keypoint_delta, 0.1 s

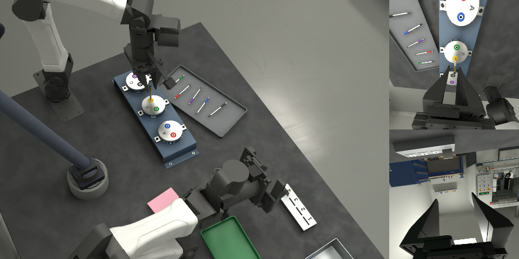R 245 1177 619, 81 25 54, -57 7 82, 75. L -57 1189 898, 2 100 3, -91 3 -42, 20. Camera 1306, 4 84 54, 100 -5 0

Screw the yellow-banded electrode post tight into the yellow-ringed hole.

R500500500 L498500499517499510482501491
